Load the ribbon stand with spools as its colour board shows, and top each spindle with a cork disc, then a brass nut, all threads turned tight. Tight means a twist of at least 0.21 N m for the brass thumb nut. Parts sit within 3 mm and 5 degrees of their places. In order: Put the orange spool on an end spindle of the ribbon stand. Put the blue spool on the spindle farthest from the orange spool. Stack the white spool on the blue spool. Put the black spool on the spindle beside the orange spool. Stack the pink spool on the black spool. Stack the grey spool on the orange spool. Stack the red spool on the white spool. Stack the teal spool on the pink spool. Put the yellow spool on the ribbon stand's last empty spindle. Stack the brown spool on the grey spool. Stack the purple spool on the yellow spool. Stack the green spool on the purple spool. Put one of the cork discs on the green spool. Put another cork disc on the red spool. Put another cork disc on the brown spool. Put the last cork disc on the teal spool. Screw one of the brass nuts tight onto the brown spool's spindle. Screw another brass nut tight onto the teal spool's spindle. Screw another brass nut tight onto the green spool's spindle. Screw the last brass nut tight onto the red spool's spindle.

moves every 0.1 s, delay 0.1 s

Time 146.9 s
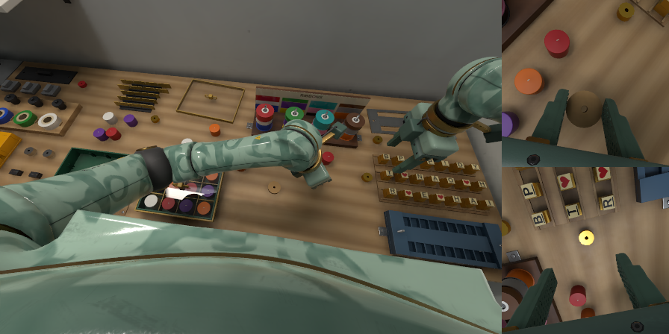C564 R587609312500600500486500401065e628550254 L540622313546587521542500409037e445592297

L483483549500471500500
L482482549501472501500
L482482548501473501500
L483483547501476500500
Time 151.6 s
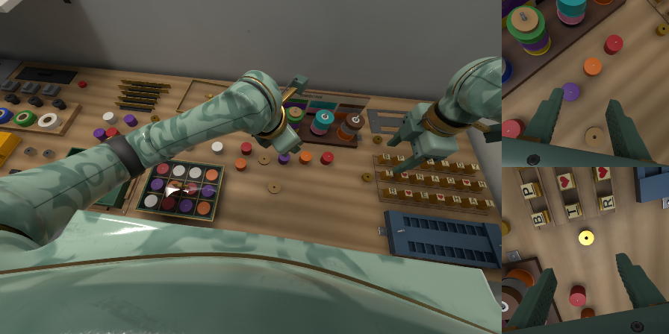C564 R587609312500600500486500401065e628550254 L520605318545586524546500411047e432589301

L494498479499507501500
L498499491
hold
hold
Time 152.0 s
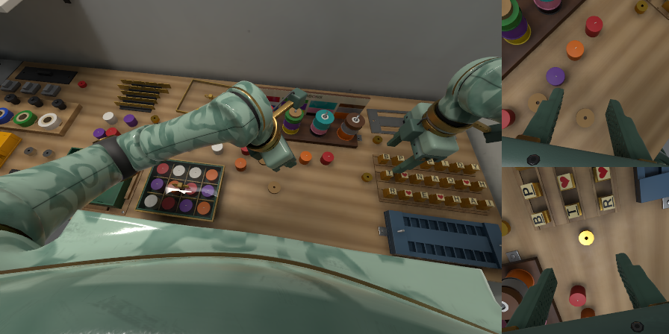C564 R587609312500600500486500401065e628550254 L518605311546587519538500407047e428589300

hold
B499498503
B498492514
B496484528
B494476542
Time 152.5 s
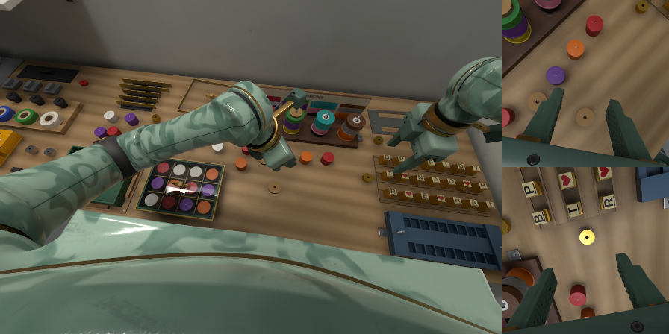C564 R587609312500600500486500401065e629550253 L518605311546587519538500407047e428589300

R501500499 B493468554
B492463563
B492460569
B491458572
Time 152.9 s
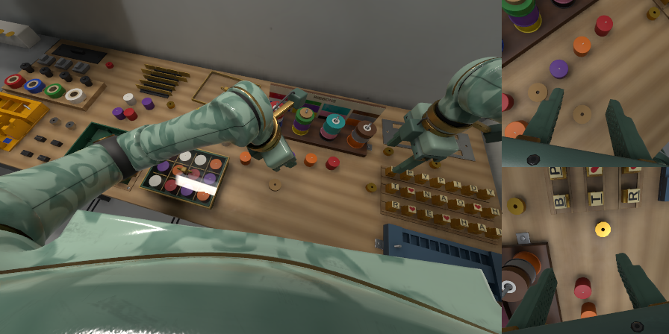C564 R587609312500600500486500401065e630550257 L518605311546587519538500407047e428589297

B491458572
B492460569
B492463562
B493469552
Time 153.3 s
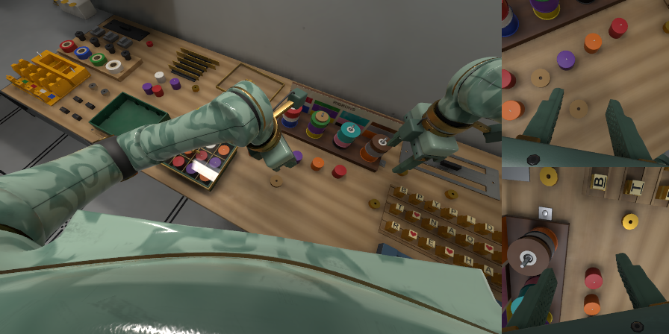C564 R586609312500600500486500401065e629550256 L518605311546587519538500407047e428589298

B495476541
B496485527
B498493513
hold
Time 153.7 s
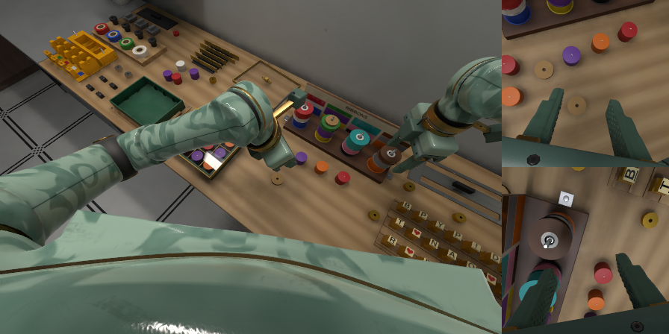C564 R586609312500600500486500401065e628550254 L518605311546587519538500407047e428589300

hold
hold
hold
L500506499500500500506
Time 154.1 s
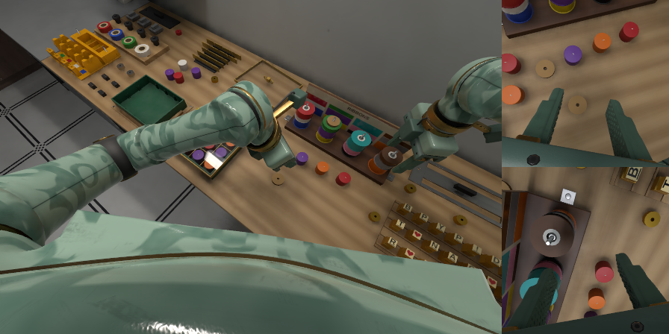C564 R587609312500600500486500401065e628550254 L518605311546587519538500407047e428589300

L500514500
L500525500
L501534500
L501538500
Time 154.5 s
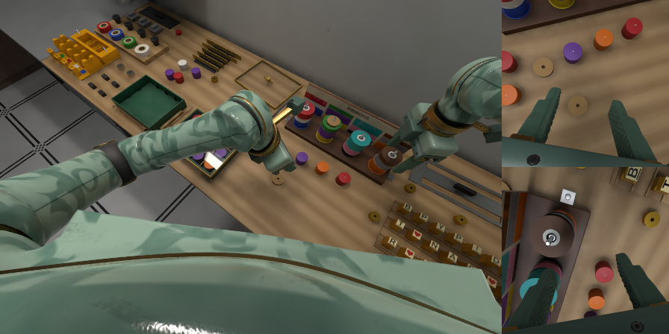C564 R587609312500600500486500401065e628550254 L518613311546587519538500407053e426593295

L500536500e493513482
L500528500e495510485
L500518500e497506491
L500508500
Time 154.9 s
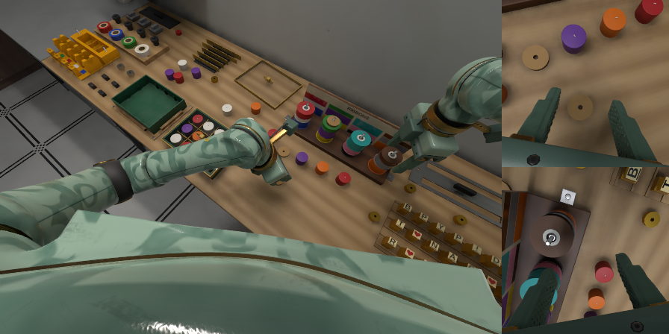C564 R587609312500600500486500401065e628550254 L519626311546587519538500407053e424597290

L500502500
hold
hold
L499507498
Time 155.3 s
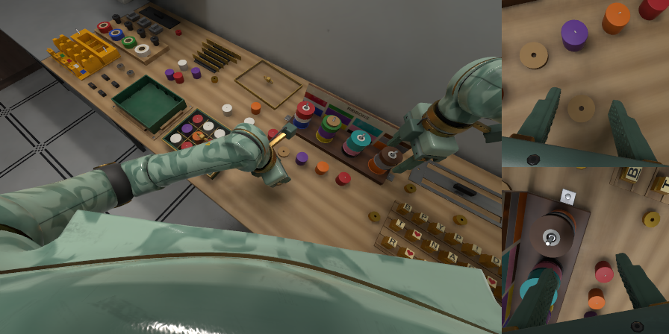C564 R587609312500600500486500401065e628550254 L519629311546587519538500407053e424598289

L499515497
L499520498
L499521500
L499515500
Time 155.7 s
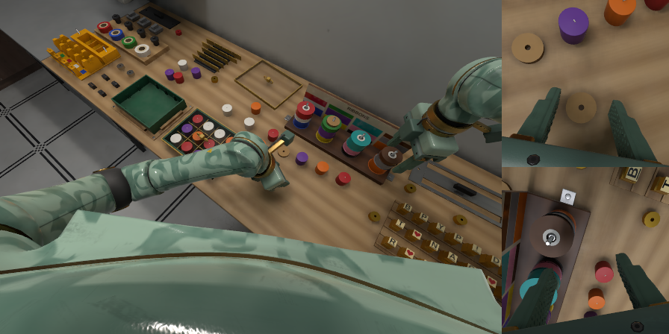C564 R587609312500600500486500401065e628550254 L518635311546587519538500407053e423599287

L500509499
L500508500
L500508500
L499505499
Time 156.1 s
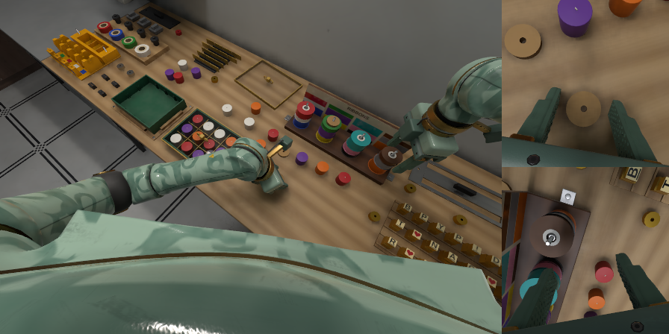C564 R586609312500600500486500401065e628550254 L518640311546587519538500407053e423600286

L499502499
L500500500
hold
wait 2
L500499500500501500480
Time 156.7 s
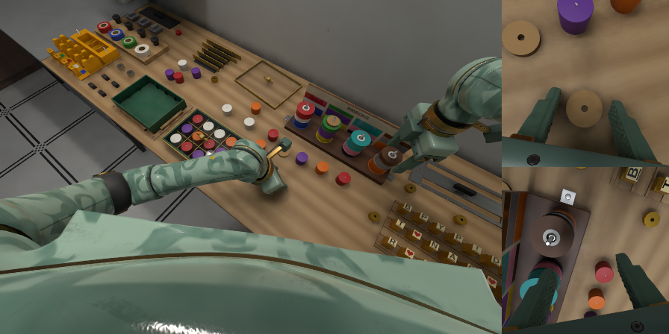C564 R586609312500600500486500401065e628550254 L518641311546587519538500407053e423600285

hold
hold
hold
L499496499
L499488499e500500500
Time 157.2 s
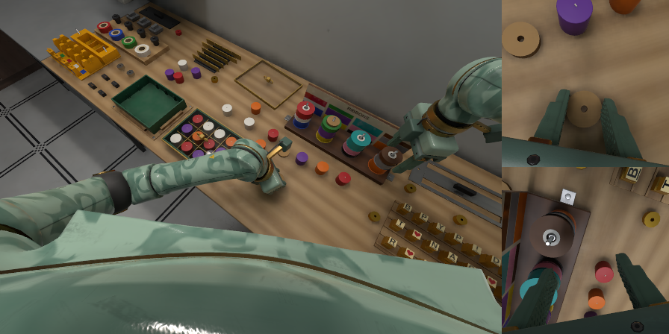C564 R586609312500600500486500401065e628550254 L518641311546587518537500407035e423600286

L502477505500499500500e504498505
L506469513500497500500
L510468525500493500500
L514473535500489500500
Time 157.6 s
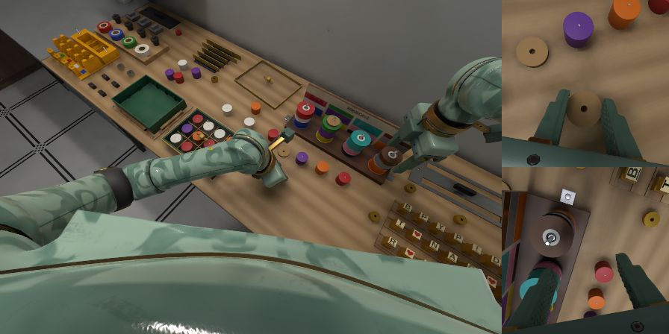C564 R587609312500600500486500401065e628550254 L519632313546587520539500408035e425598288

L515477541500486500500
L516478543500484500500e530489515
L516478543501483500500e532488513
L515478543501483500500e532485514
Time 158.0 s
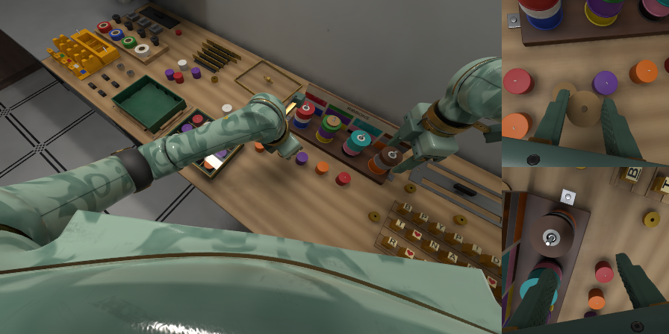C564 R587609312500600500486500401065e628550254 L526621333540587529559500419035e440592298

L514478542501484500500
L514479541501485500500
L513482535501489499500
L509486525501493499500
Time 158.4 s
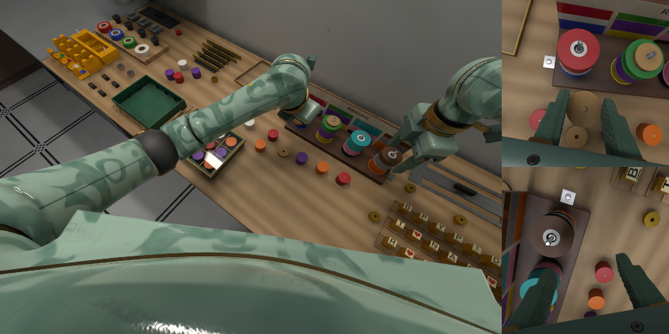C564 R586609312500600500486500401065e628550254 L533612351532587538576500435035e452583304

L505492514
L502497505
L500499501
hold
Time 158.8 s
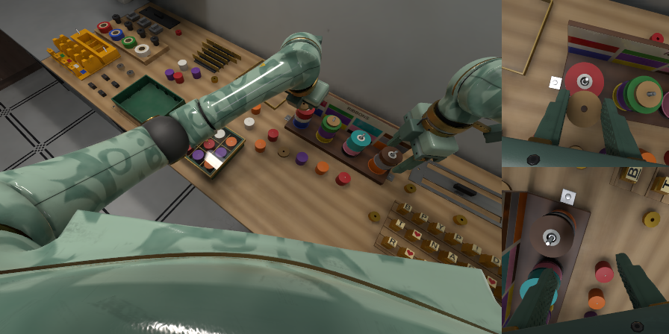C564 R586609312500600500486500401065e628550254 L535609356531586539578500438035e455581305

hold
L505504508500499500500
L512507516
L513507517
L510506513
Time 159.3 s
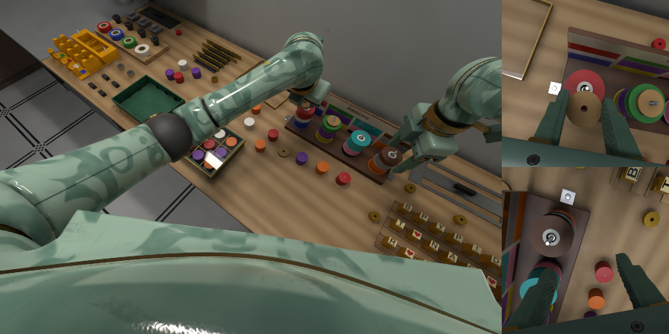C564 R587609312500600500486500401065e628550254 L537611360531587539579500439035e458578306

L505503507
L502500502
hold
hold
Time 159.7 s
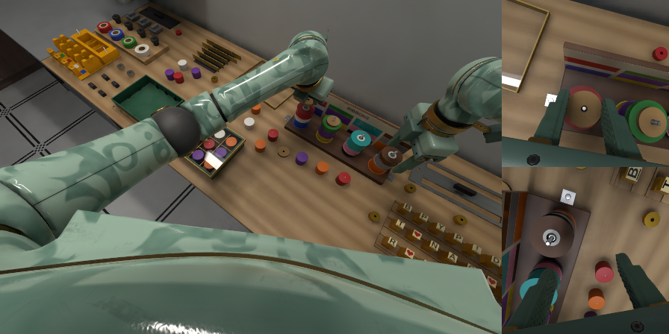C564 R586609312500600500486500401065e628550254 L540613363531587540579500438035e461576306

L500501499
L500503499
L500505499
L500508500
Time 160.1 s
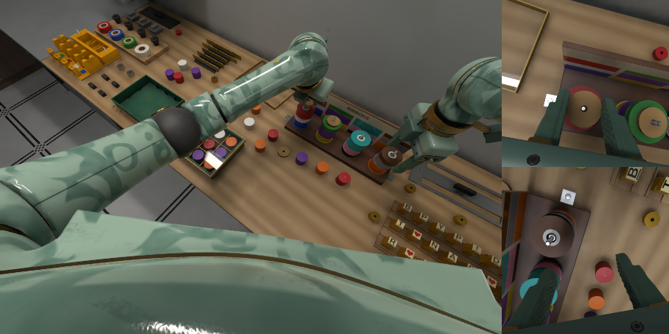C564 R586609312500600500486500401065e628550254 L540614363531586540579500438035e461576306

L500511500
L500512500
L500509499
L499506499
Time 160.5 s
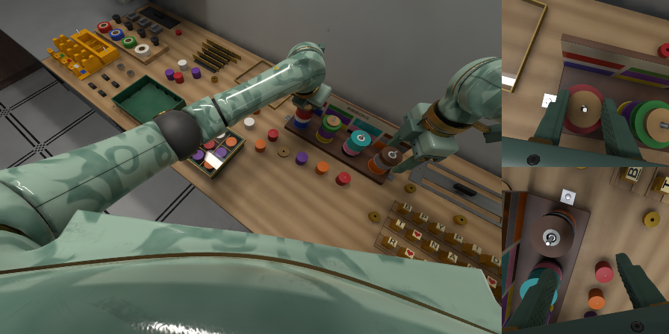C564 R586609312500600500486500401065e628550254 L540619363531587540579500438035e461577305

L499503500
hold
hold
R500500500500500500488 L500500500500500500512
R500499500
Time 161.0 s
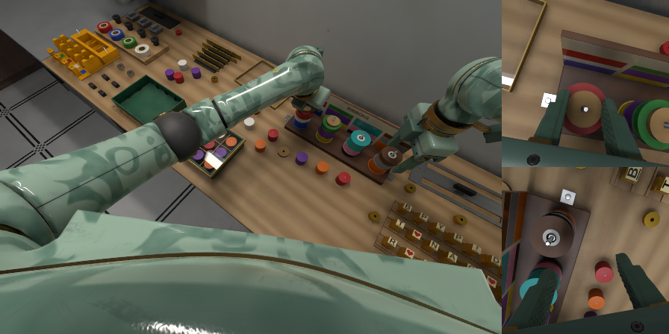C564 R587609312500600500486500401063e628550254 L540620363531586540579500438040e461578305

hold
hold
R502499502500504500500 L500494499
R507499506500512499500 L500485499
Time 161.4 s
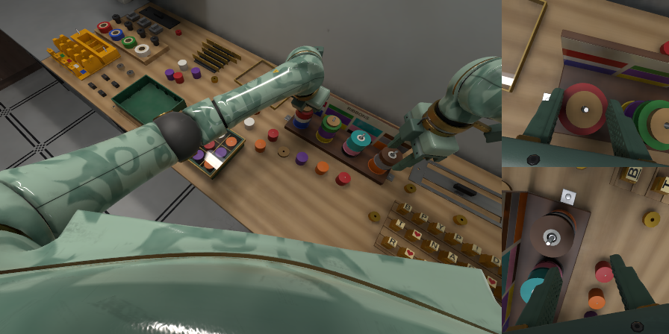C564 R587609312500600500485500401053e628550254 L540620363531587540579500438047e461578305

R513499511499523498500 L492478501
R517499515499535497500 L477475503500498500500
R518499516498542496500 L463479505500496500500
R517498515497545496500 L453487506501494500500e465512501
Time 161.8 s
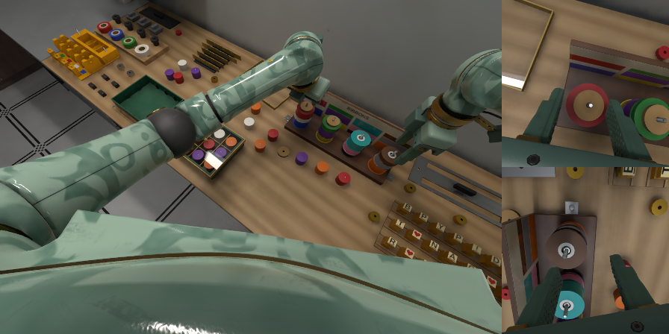C564 R592609317502600499454500411053e628550256 L536611364531586540580500439047e457577307

R516498513497545496500 L448492507501492499500e462514497
R515498513497546497500 L446495506501491499500e461512496
R515498512496546498500 L446495506501491500500e461509496
R514499512496546499500 L445496507501490500500e462507495
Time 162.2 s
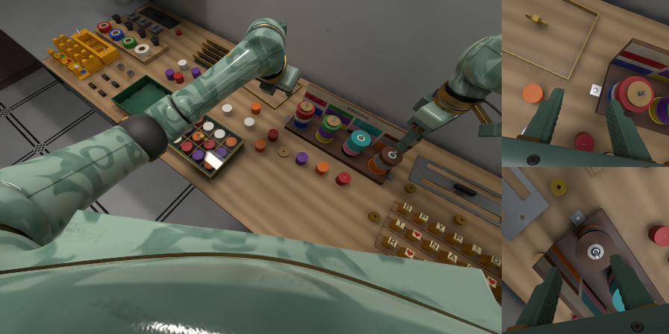C564 R600608324503600491405500469053e625547263 L512606367526585546587500450047e437583306

R513499513496546499500 L446495508501489499500e464505493
R513498513496546500500 L445495508501489499500e464503492
R513499513497545501500 L445495507501489500500e465501492
R513501514497546501500 L446495506501490500500e466500491
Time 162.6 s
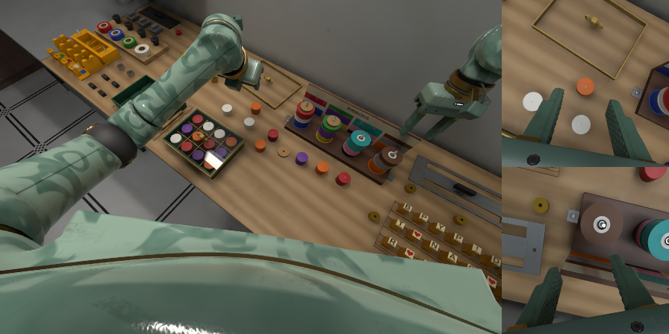C564 R606608329494599485407500537053e623546267 L488604370520584551593500464047e421585303

R514507515497542501500 L446494507501490500500e466498490
R516516516498535502500 L446495507501490500500e467496489
R513529513499524501500 L447495507501491500500e468495488
R508541507500511500500 L448495506501493500500e468494488
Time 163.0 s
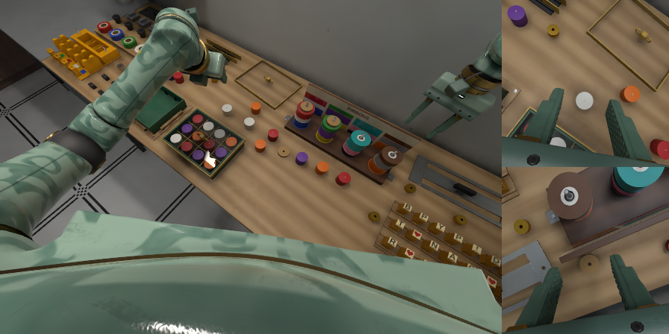C564 R612611335484598488439500579053e621547271 L467602373513583554597500477047e410584299

R503542503 L455495505501495500500e473494489
R501532500 L467496504501496500500
R500519499 L481497502
R500508499 L492499500
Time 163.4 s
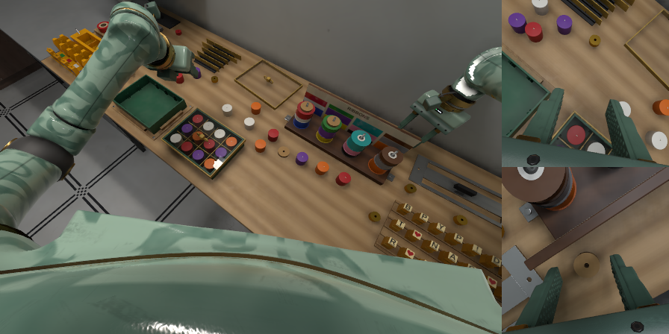C564 R614628337482598489448500585053e616555274 L447600375508582557599500485047e397581294

hold
hold
hold
R503507500
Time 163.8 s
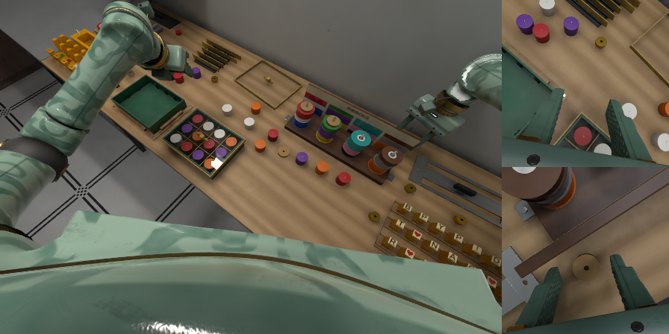C564 R614629337482598489447500585053e616555274 L446600375508582557599500485047e397581294

R506515500
R504521500
R501521500
R500517500
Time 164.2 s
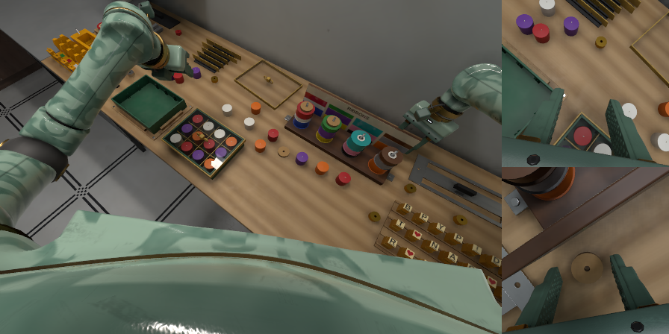C564 R616636337482598489447500585053e613558276 L446600375508582557599500485047e397581294

R500512500
R500506500
hold
hold
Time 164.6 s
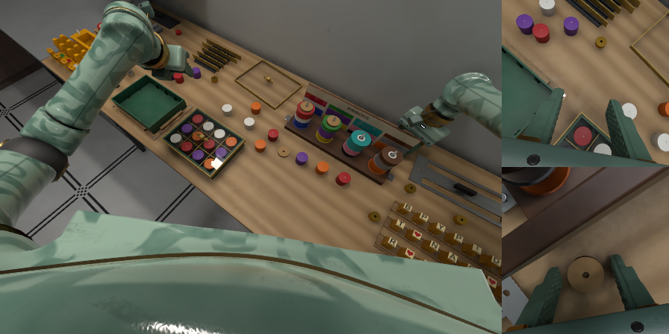C564 R616641338482598489447500585053e610561278 L446600375508582557599500485047e397581294

hold
R500500499500500500480
hold
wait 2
R500495500
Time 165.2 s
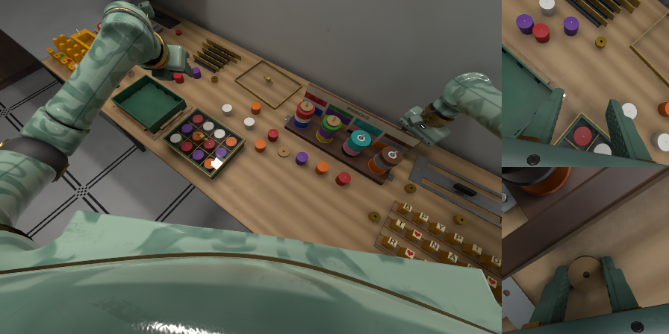C564 R616641338482598489447500585036e611561278 L446600375508582557599500485047e397581294

R500486500
R500473500
R500460499
R500452499
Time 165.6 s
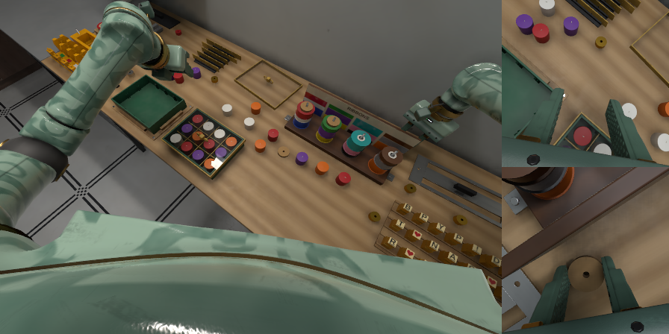C564 R616633338483598489447500585036e613558276 L446600375508582557599500485047e397581294

R500449500
R496452497499497500500
R491457492499492500500
R489468488500481501500
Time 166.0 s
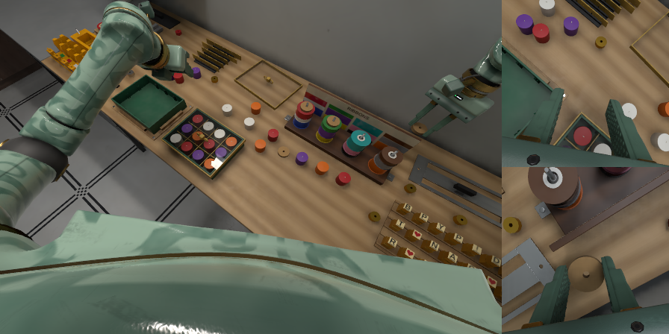C564 R614610336484598488443500582036e621547271 L446600375508582557599500485047e397581294

R489483488500467501500e503491498
R490494489500457500500
R491497490499454500500
R491499489499454501500
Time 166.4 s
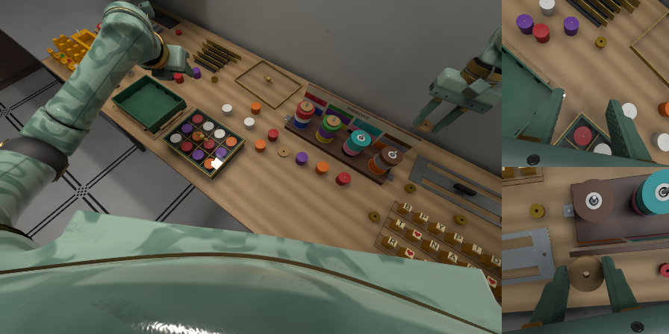C564 R610605331493598481407500537036e621545270 L446600375508582557599500485047e397581294

R491501489500455501500
R492501490500455500500
R492501491500455500500
R491502492500455501500
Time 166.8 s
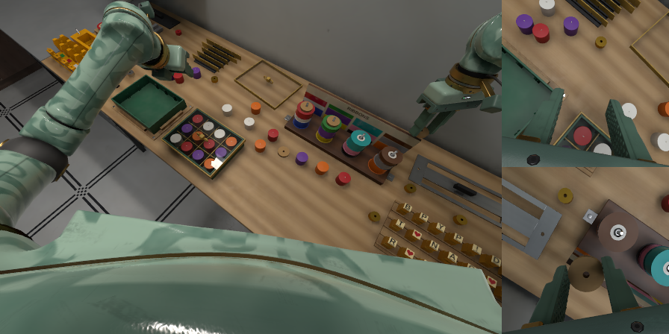C564 R606605328505598480403500477036e622547269 L446600375508582557599500485047e397581294

R491502492500455501500
R492502492500455500500
R491502492500455500500
R490502492500455500500
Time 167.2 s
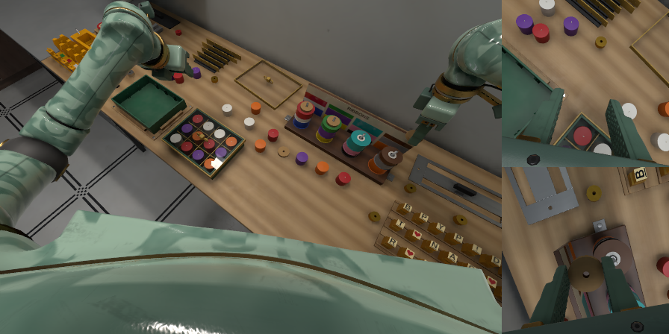C564 R603606325517598487439500421036e623549266 L446600375508582557599500485047e397581294

R490501492500455501500
R489501492500455501500
R488502492500455501500
R487502491500455500500
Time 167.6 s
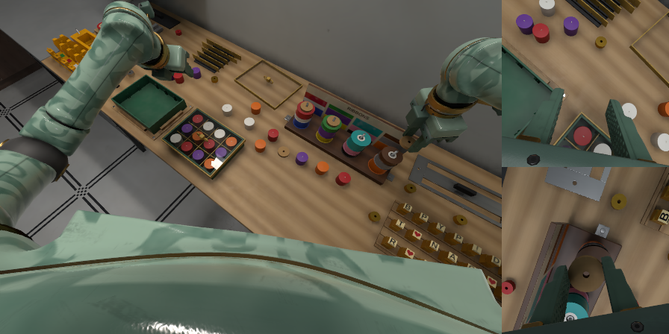C564 R597607321520598502511500401036e626553259 L446600375508582557599500485047e397581294

R486502490500456500500
R486502490500463501500
R488502491500473501500
R492501494500483500500
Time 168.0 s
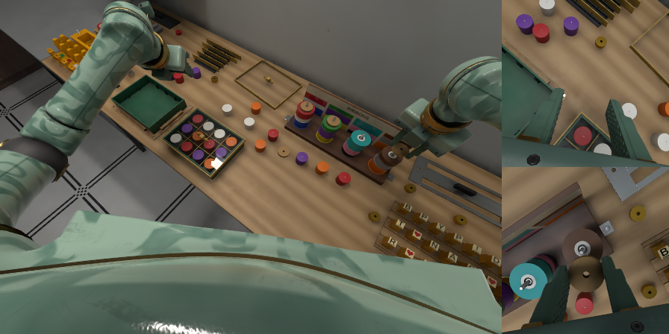C564 R592608317517598512559500419036e627554254 L446600375508582557599500485047e397581294

R497501497500493500500
hold
hold
R500499500
R503501503
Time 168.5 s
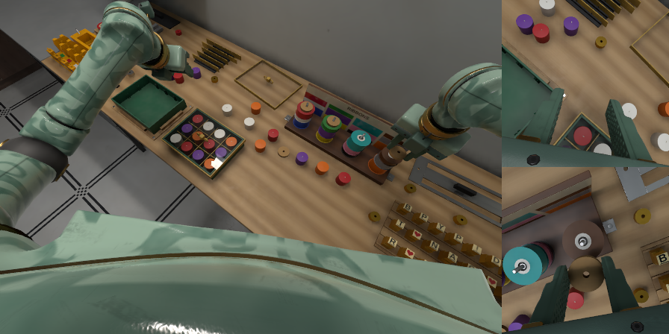C564 R591609316515598513567500426036e628555253 L446600375508582557599500485047e397581294

R509506508
R512508511
R512507510
R508505507
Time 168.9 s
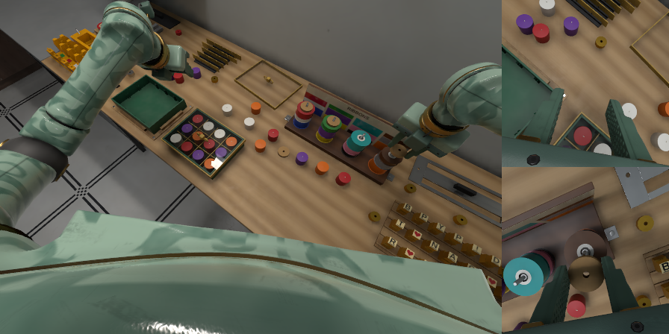C564 R594611319515598513567500425036e627556253 L446600375508582557599500485047e397581294

hold
R500500500501500500500
hold
hold
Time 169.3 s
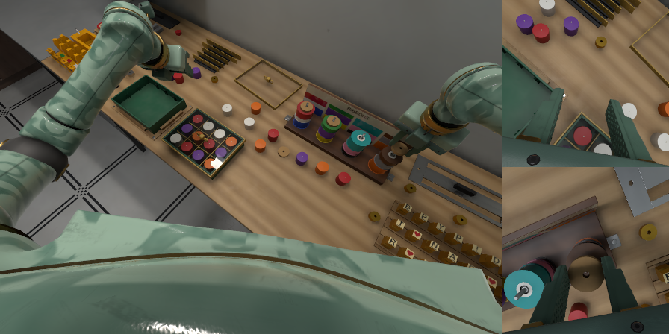C564 R596612321515598514567500426036e627556253 L446600375508582557599500485047e397581294

R500501500
R500503500
R500505499
R500508499
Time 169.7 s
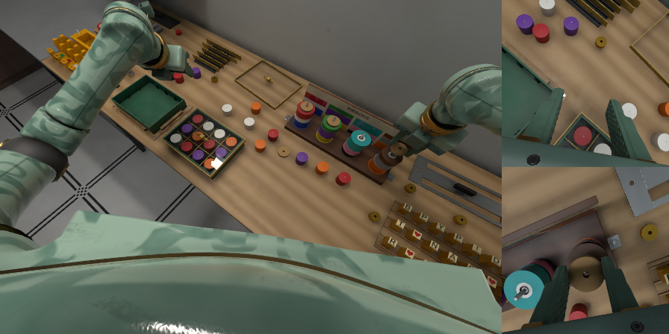C564 R596613321515598514567500425036e627557253 L446600375508582557599500485047e397581294

R500511499
R499512499
R500510500
R500507500
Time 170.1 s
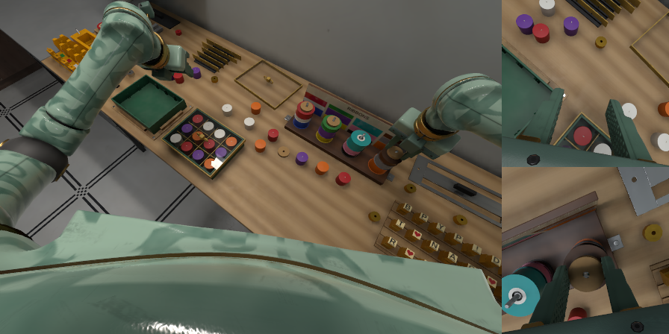C564 R596617321515598514567500426036e626558253 L446600375508582557599500485047e397581294

hold
R500501499500500500497
hold
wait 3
R500500500500500500518
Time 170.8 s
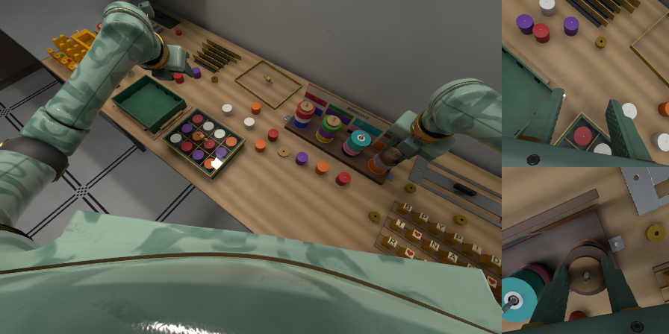C564 R596619321515598514567500425035e626559253 L446600375508582557599500485047e397581294

hold
hold
hold
R500495499
